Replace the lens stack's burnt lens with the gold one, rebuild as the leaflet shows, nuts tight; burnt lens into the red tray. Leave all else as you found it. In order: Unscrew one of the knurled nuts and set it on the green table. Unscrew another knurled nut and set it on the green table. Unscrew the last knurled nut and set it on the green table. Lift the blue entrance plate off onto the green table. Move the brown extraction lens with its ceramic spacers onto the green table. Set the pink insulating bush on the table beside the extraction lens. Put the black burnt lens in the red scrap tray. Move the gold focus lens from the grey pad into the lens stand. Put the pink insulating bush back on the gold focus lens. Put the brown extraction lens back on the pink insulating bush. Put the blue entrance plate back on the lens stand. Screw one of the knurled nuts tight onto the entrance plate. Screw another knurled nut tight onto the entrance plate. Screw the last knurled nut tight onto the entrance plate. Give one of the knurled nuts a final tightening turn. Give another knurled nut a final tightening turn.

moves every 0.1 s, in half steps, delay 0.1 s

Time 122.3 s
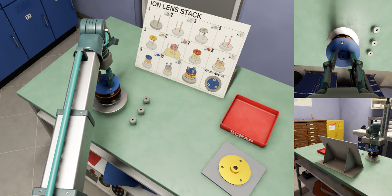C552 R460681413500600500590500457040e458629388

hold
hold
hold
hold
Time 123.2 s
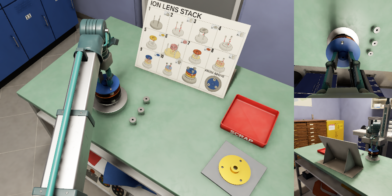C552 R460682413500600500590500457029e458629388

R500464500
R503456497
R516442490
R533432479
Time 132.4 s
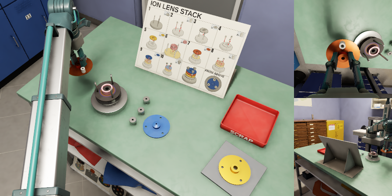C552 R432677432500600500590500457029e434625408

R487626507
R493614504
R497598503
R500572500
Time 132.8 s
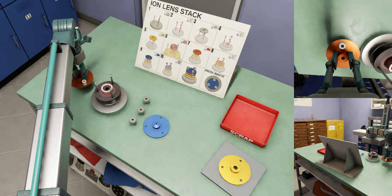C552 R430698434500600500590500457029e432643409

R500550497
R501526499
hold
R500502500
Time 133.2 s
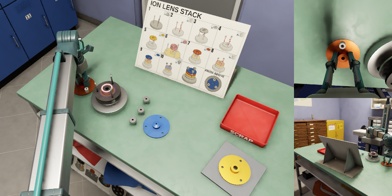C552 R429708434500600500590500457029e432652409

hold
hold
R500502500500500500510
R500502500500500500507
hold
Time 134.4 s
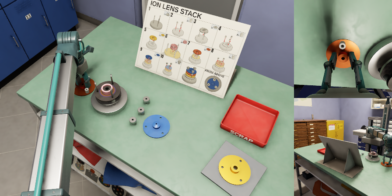C552 R429708434500600500590500457037e432653409

R501430499
R503408497500500500517
R510388493
R518378487
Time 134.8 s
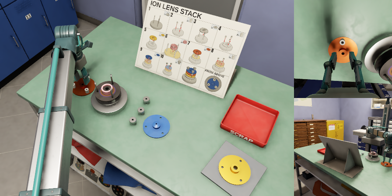C552 R430700434500600500590500457037e432645409

R531376480
R545384472
R562400458
R578418448
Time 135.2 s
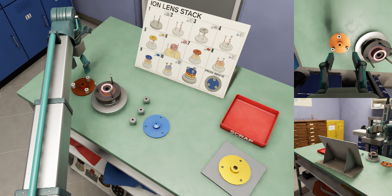C552 R434681431500600500590500457054e435628407

R594446438
R601474434
R599506435
R591528441
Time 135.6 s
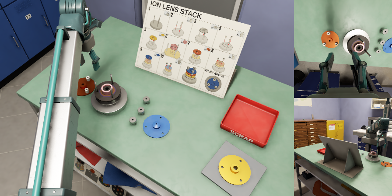C552 R447670422500600500590500457054e447619398

R568540455
R543540472
R520528486
R507516496
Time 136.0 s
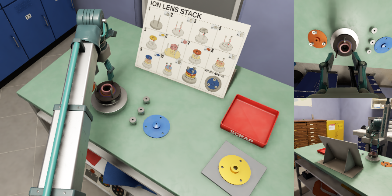C552 R459675414500600500590500457054e458624390

hold
hold
hold
R500514500
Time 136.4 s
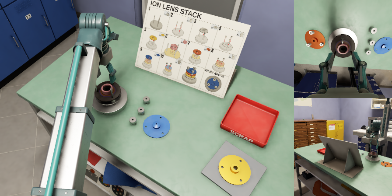C552 R460677414500600500590500457054e459625389

R500530500
R500546500
R500554500
R500556500
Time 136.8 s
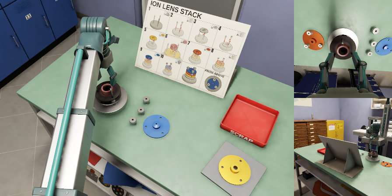C552 R460682414500600500590500457054e459629389

R500556500
R500546500
R500534500
hold
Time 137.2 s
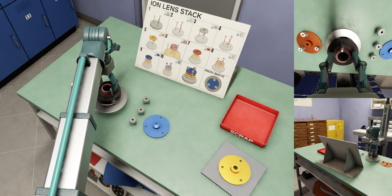C552 R460690414500600500590500457054e459636389

R499510499
hold
R500502500500500500484
R500500500
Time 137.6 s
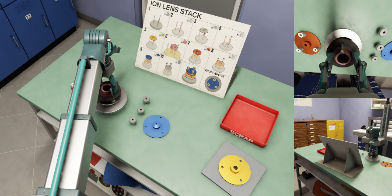C552 R460692414500600500590500457054e459638389

hold
hold
hold
hold
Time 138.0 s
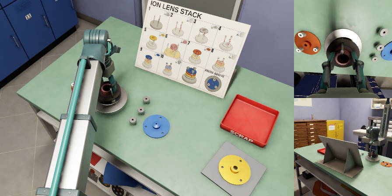C552 R460692414500600500590500457043e459638389

R500500500500500500494
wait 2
R500486500
R500470500
R500456500
R500450500
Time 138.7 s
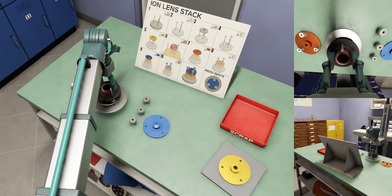C552 R460690414500600500590500457043e459637389

R500448500
R500446500
R500444500
R500446503
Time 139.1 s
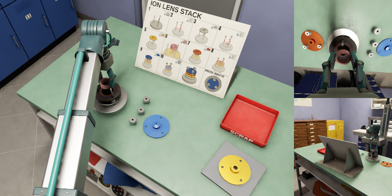C552 R460682414500600500590500457043e459630389

R496446518
R489448537
R479454569
R470464597
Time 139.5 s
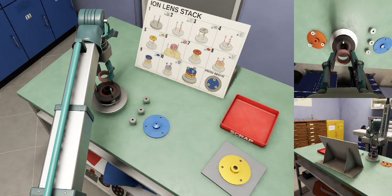C552 R460673416500600500590500457043e458622391

R464484617
R461508626
R464538620
R467566612
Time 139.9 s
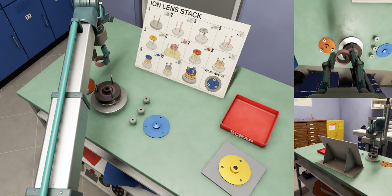C552 R455670432500600500590500457043e454618408

R471594590
R477612571
R486626548
R491628531
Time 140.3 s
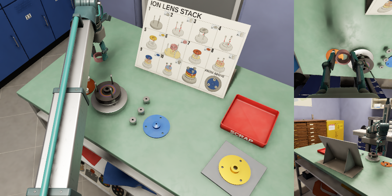C552 R450682448500600500590500457043e450629424

R496620518
R497606508
R500578503
R500554500
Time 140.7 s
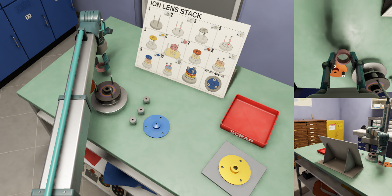C552 R449702452500600500590500457043e449647428

R500530500
hold
hold
hold
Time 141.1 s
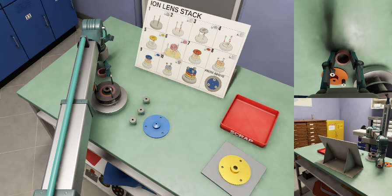C552 R449709452500600500590500457043e449653427

R500500500500500500510
hold
hold
hold
hold
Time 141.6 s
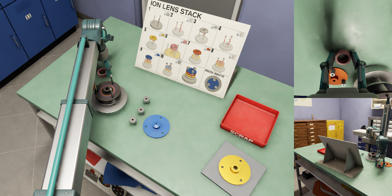C552 R449709452500600500590500457053e449653427

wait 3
R500482500
R500460500500500500485
R500428497
R501402493
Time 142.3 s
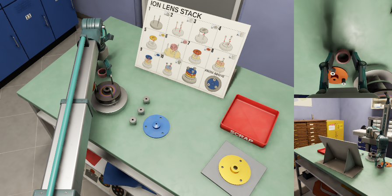C552 R449707453500600500590500457053e449651427

R504384484
R509376475
R513378456
R519386439
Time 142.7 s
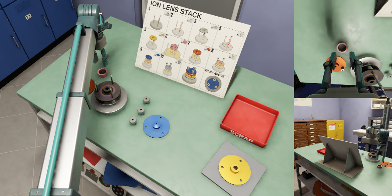C552 R449690451500600500590500457038e449636426

R526402418
R530422400
R534450384
R536476377
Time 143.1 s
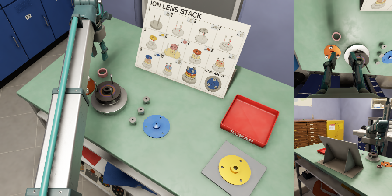C552 R453673439500600500590500457038e452622415

R536506380
R533526391
R524536419
R514538449
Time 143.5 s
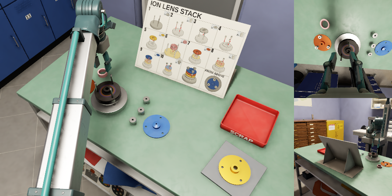C552 R458672420500600501590500457038e457621396

R507530476
hold
hold
hold
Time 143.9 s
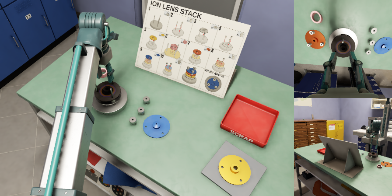C552 R460677414500600500590500457038e459625389

hold
R500514500
R500530500
R500546500
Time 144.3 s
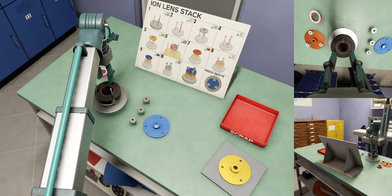C552 R460678414500600500590500457038e459626389

R500556500
R500558500
R500558500
R500548500
